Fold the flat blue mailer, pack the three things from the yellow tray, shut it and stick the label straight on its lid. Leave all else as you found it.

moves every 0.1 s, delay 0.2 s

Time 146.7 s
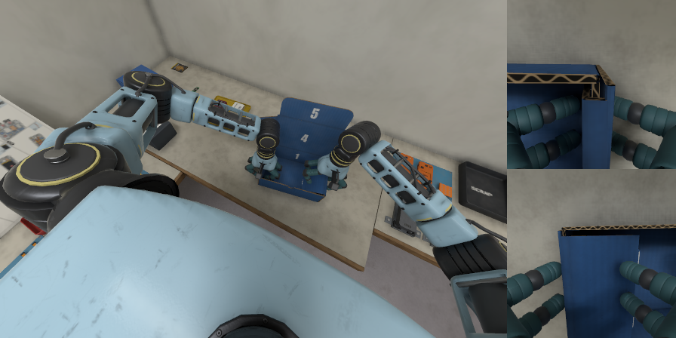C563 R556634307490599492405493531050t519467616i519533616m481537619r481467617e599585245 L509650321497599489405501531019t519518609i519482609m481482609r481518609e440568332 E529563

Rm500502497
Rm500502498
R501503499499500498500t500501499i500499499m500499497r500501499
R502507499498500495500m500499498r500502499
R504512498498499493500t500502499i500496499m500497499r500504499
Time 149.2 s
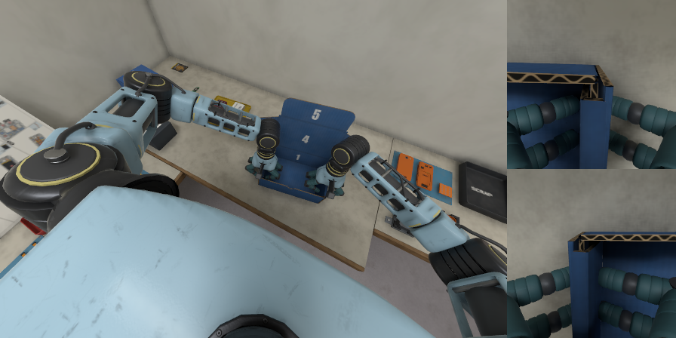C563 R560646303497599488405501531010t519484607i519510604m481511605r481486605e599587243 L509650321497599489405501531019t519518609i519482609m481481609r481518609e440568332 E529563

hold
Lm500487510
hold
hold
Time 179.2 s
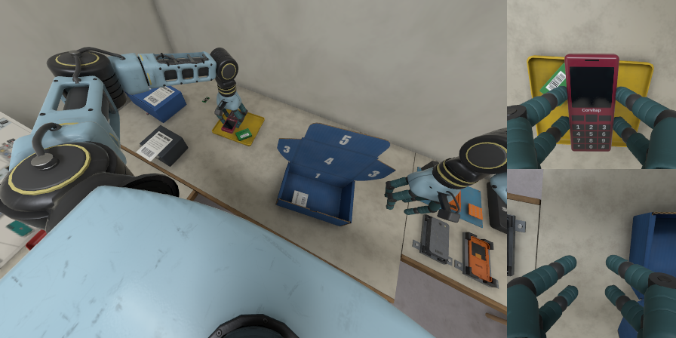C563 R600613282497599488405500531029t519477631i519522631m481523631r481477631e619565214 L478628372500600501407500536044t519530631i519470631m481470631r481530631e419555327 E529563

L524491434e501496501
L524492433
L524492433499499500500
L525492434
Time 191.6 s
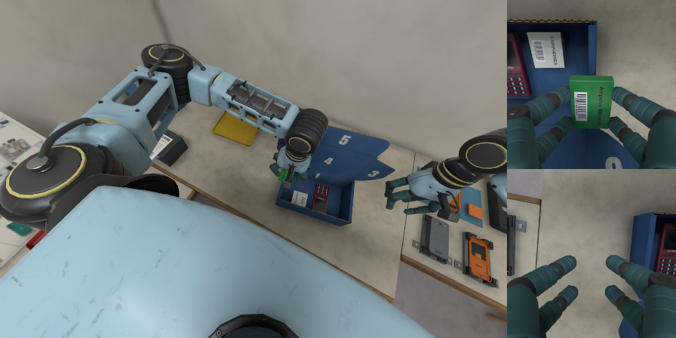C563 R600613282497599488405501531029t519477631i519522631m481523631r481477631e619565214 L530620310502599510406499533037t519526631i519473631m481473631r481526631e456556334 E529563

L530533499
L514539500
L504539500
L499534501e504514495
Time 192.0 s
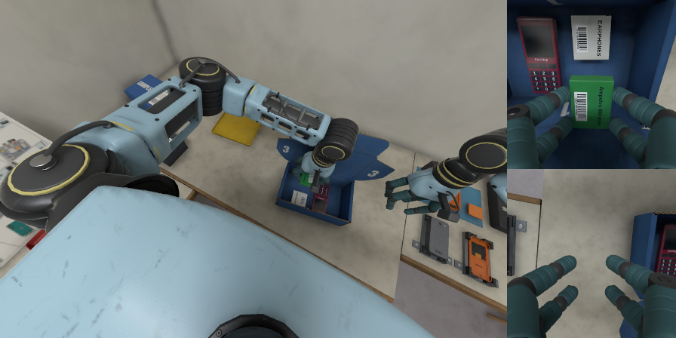C563 R599613282497599488405500531029t519477631i519522631m481523631r481477631e619565214 L545626309502600510406499533037t519526631i519473631m481473631r481526631e472560330 E529563

L499527500e503510496
L498522500
L499518500
L498516500t500493499i500513497m500513497r500487497
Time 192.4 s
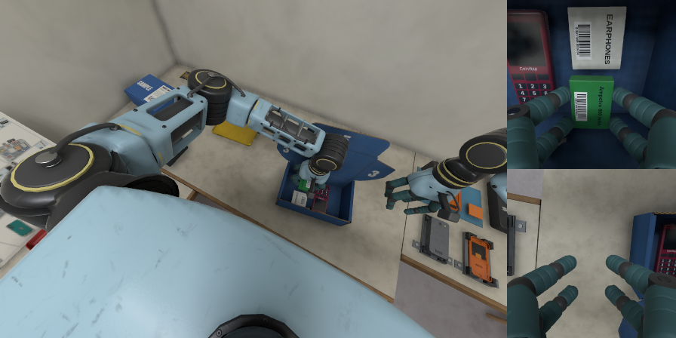C563 R600613282497599488405500531029t519477631i519522631m481523631r481477631e619565214 L547639309503599510406500534037t519526631i519473631m481473631r481526631e474565328 E529563

Lt500498499i500504499m500504499r500496499
L498505500t500501500i500499500m500499500r500501500
Lt500503500i500497500m500497500r500503500
L499500500t500503500i500496500m500496500r500503500
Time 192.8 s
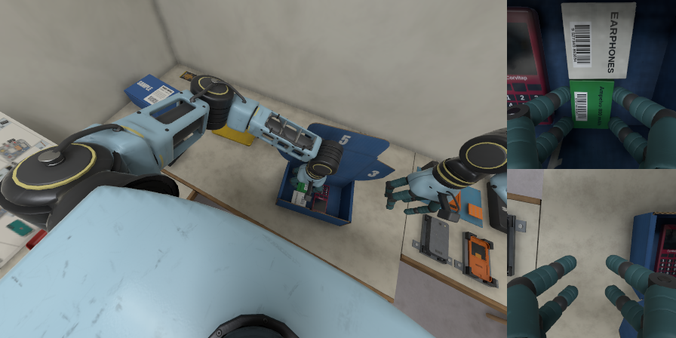C563 R600613282497599488405500531029t519477631i519522631m481523631r481477631e619565214 L546644309503599510406500534038t519527631i519473631m481472631r481527631e475568327 E529563

hold
Lm500499500r500503500
Lt500501500
L499498500
L499492500
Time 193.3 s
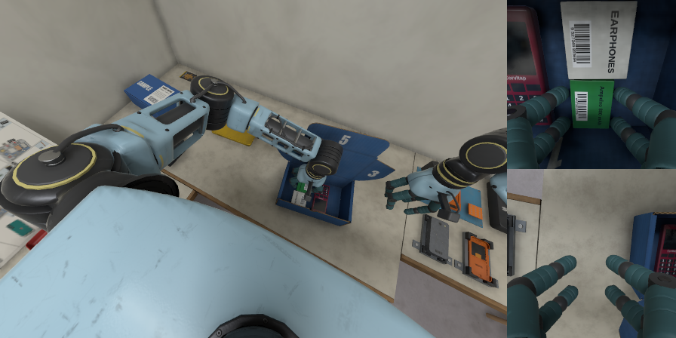C563 R600613282497599488405500531029t519477631i519522631m481523631r481477631e619565214 L546644309504599510406500534045t519530631i519469631m481469631r481530631e475568327 E529563

L499484500
L499471500m500499500
L498460499
L497452499
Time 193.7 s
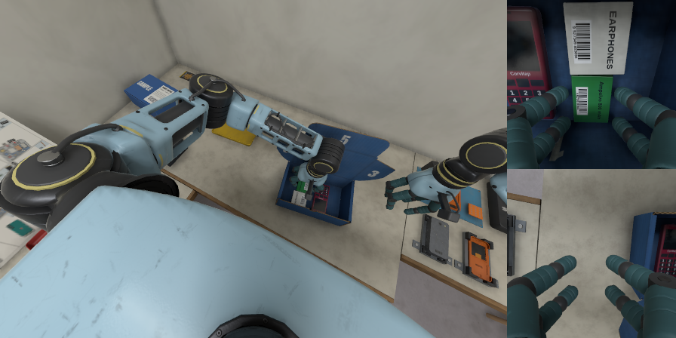C563 R600613282497599488405500531029t519477631i519522631m481523631r481477631e619565214 L546642309504599510406500534046t519531631i519469631m481469631r481531631e474567327 E529563

L495449497i500501500m500501500r500499500e496476507
L483455491498500501500t500496500i500506499m500506499r500493499e488477509
L470464484495500502500t500498500i500503500m500503500r500497500e481484509
L459476479494500503500t500497500i500505499m500505500r500495499
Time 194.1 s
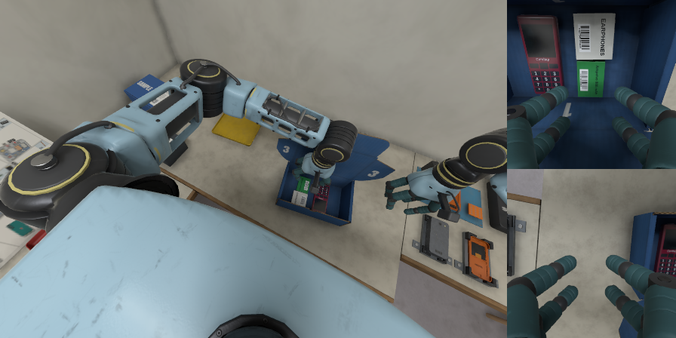C563 R600613282497599488405500531029t519477631i519522631m481523631r481477631e619565214 L546625309504599510406500534046t519531631i519469631m481469631r481531631e473561330 E529563

L456486477493500503500t500500501i500500501m500499500r500500501
L462493480494500503500m500500501r500501500
L472497485
L484499491497500502500
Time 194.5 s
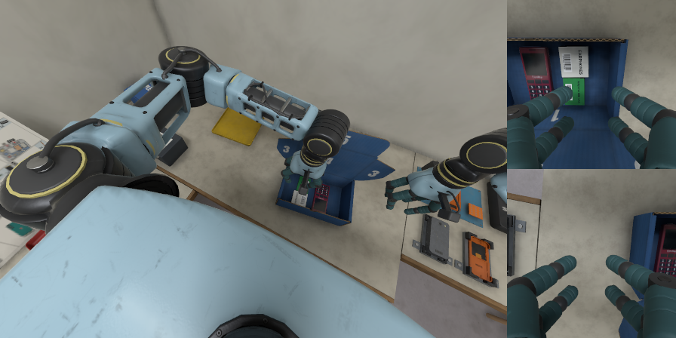C563 R600613282497599488405500531029t519477631i519522631m481523631r481477631e619565214 L533617302502600503406501534039t519528631i519473631m481472631r481527631e465556333 E529563

hold
Lt500499499
L498500499
hold
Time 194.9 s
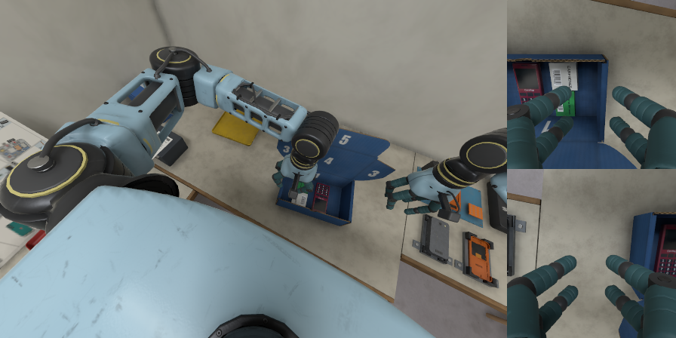C563 R600613282497599488405500531029t519477631i519522631m481523631r481477631e619565214 L528616299500600500406500534041t519529632i519472632m481472631r481528631e460557334 E529563

hold
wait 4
L498500500 B496499500
B485498500
L498499498 B470495500
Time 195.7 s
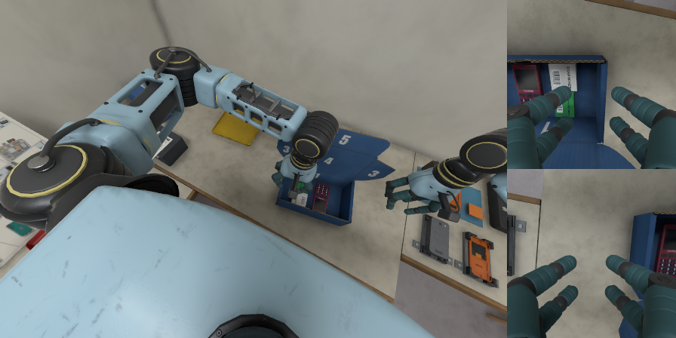C563 R600613282497599488405500531029t519477631i519522631m481523631r481477631e619565214 L528617299500600500406500534040t519528631i519472632m481472631r481528631e460557334 E529563

B457493500
B448491500
B444491500
B447491500
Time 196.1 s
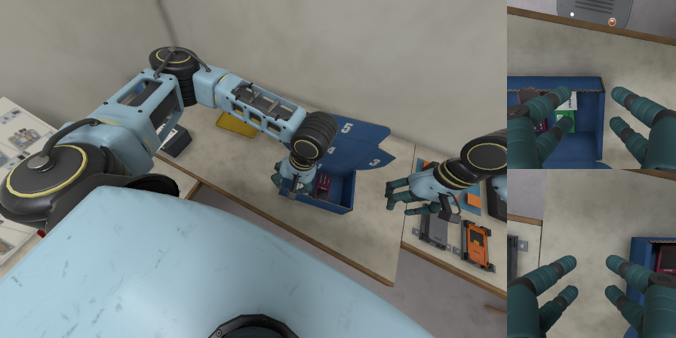C563 R599613281497599488405500531029t519477631i519522631m481523631r481477631e619565212 L527617298500600499406500534040t519528631i519472632m481472631r481528631e459557332 E529563

B455493500
B467495500
B483497500
hold
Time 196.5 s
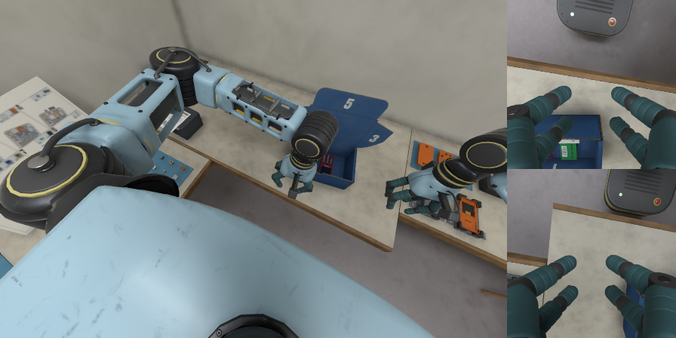C563 R600613283497599489405500531029t519477631i519522631m481523631r481477631e620566218 L528616300500600500406500534040t519528631i519472632m481472631r481528631e461557337 E529563

hold
hold
hold
hold
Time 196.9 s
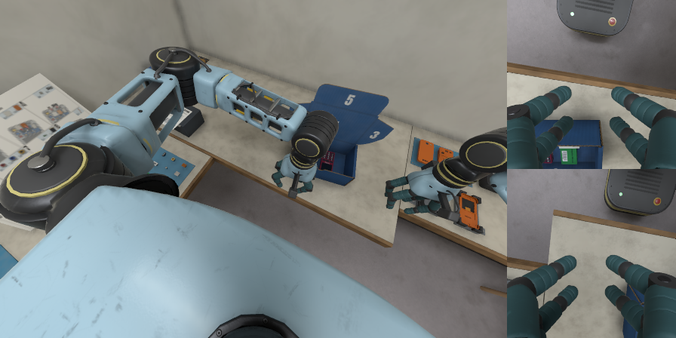C563 R600613282496599488405500531029t519477631i519522631m481523631r481477631e619565214 L528617299500600500406500534040t519528631i519472632m481472631r481528631e459557333 E529563

hold
hold
hold
R501497506501496500500 L498499507501503498500
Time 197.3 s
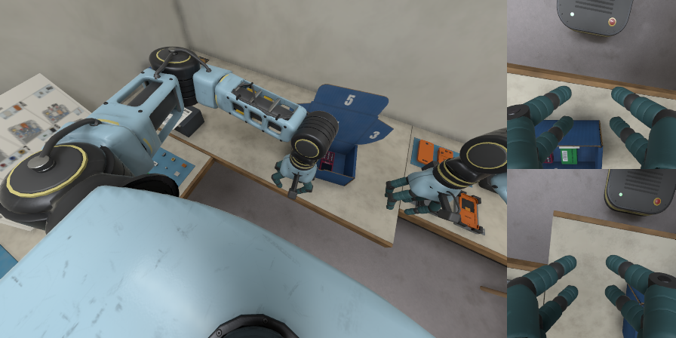C563 R600613282497599489405500531029t519477631i519522631m481523631r481477631e619565215 L528616299500600500406500534040t519528631i519472632m481472631r481528631e460557334 E529563

R502492512502492501500 L496497515503506495500i500502499m500502499r500499500
R504486523503485501500 L493495528505512491500t500499500i500501499m500501499
R506481534505479502500r500501500 L490493541508516488500t500500501i500502499m500501499
R509476545506473502500 L488492554510521485500t500496500i500506499m500506499r500494499
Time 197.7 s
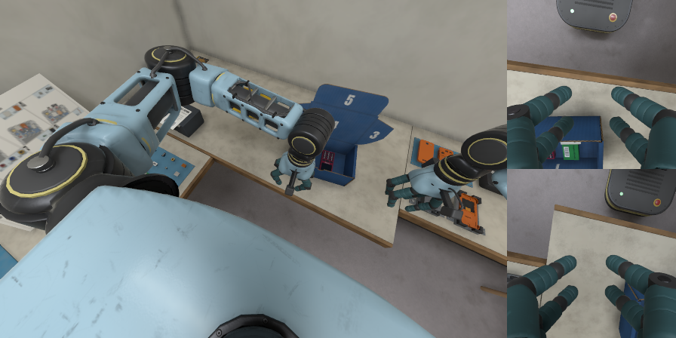C563 R600612285496599489403499525029t519477631i519522631m481523631r481477631e619565216 L527616302503600502407502538039t519528631i519473631m481473631r481528631e458557334 E529563

R510473551507470503500t500501500i500499500m500499500 L487491562511524482500t500498500i500502500m500502500r500497500
R511472553508468503500 L486491566512526481500t500495499i500506499m500506499r500493499
R510472553508467503500 L486490566512527480500t500499500i500499501m500499501r500501501
R508474551509467502500 L487490564513527480500t500497499i500504499m500504499r500496499
